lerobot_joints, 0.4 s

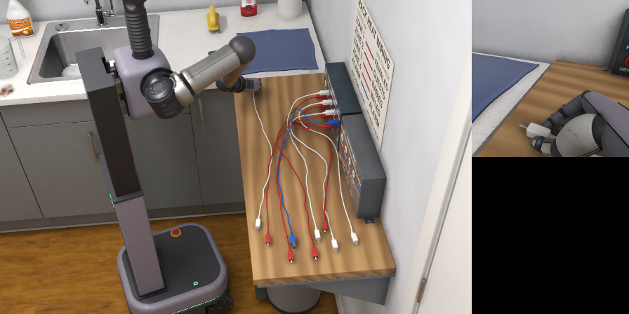R joints 109 -6 40 108 23 57 15, 471 154 11, 26 66 -70, 93 -37 0, 4, tips 13 27 105, 13 51 106, 5 36 63, -8 34 55. Torso joints 846. Base. Camera -174 -1566 1328, 23 70 -68, 93 -35 -5
{"j1.pos": 109.3, "j2.pos": -5.9, "j3.pos": 40.4, "j4.pos": 108.2, "j5.pos": 22.5, "j6.pos": 57.4, "j7.pos": 15.3, "grip.pos": 5, "thumb_x.pos": 13.2, "thumb_y.pos": 27.4, "thumb_z.pos": 104.6, "index_x.pos": 12.9, "index_y.pos": 51.5, "index_z.pos": 105.8, "middle_x.pos": 4.8, "middle_y.pos": 36.2, "middle_z.pos": 62.6, "ring_x.pos": -8.2, "ring_y.pos": 33.8, "ring_z.pos": 55.1, "t1.pos": 846.4, "forward.pos": 0.0, "left.pos": 0.0, "turn_left.pos": 0.0}

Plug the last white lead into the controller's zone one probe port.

{"j1.pos": 113.6, "j2.pos": -4.5, "j3.pos": 42.4, "j4.pos": 111.7, "j5.pos": 26.8, "j6.pos": 58.2, "j7.pos": 14.4, "grip.pos": 0, "thumb_x.pos": 14.2, "thumb_y.pos": 43.8, "thumb_z.pos": 98.1, "index_x.pos": 15.9, "index_y.pos": 34.9, "index_z.pos": 98.6, "middle_x.pos": 4.9, "middle_y.pos": 36.3, "middle_z.pos": 58.0, "ring_x.pos": -8.2, "ring_y.pos": 33.8, "ring_z.pos": 52.1, "t1.pos": 846.4, "forward.pos": 0.0, "left.pos": 0.0, "turn_left.pos": 0.0}
